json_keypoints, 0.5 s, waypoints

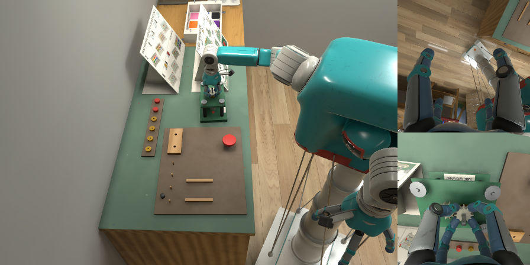R -175 -646 128, -1 0 -100, 98 -22 -1, 25, tips 0 -19 122, 19 0 122, 0 19 122, -19 0 122. L 418 -7 507, 0 0 -100, 0 -100 0, 126, tips 0 73 123, 73 0 123, 0 -73 123, -73 0 123. Base. Camera 782 -120 1165, -53 -35 -77, -48 87 -6
{"right": {"points": [-173.7, -646.6, 247.5, -197.0, -641.4, 127.8, -153.1, -651.0, 127.3], "thumb": [0.0, -19.1, 122.5], "index": [19.2, 0.0, 122.3], "middle": [0.0, 19.3, 122.1], "ring": [-19.2, 0.0, 122.3]}, "left": {"points": [418.1, -6.6, 626.9, 418.0, -79.6, 506.9, 418.0, 66.5, 506.9], "thumb": [0.0, 72.7, 123.1], "index": [72.8, 0.0, 123.1], "middle": [0.0, -72.8, 123.1], "ring": [-72.8, 0.0, 123.1]}, "base": [0.0, 0.0, 0.000]}

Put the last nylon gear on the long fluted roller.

{"right": {"points": [-173.6, -646.7, 247.8, -205.5, -639.6, 128.2, -144.6, -653.0, 127.4], "thumb": [0.0, -29.2, 123.5], "index": [29.2, 0.0, 123.4], "middle": [0.0, 29.3, 123.2], "ring": [-29.3, 0.0, 123.3]}, "left": {"points": [418.0, -6.6, 626.9, 418.0, -79.6, 506.9, 417.9, 66.5, 506.9]}, "base": [-0.1, -0.1, 0.000]}
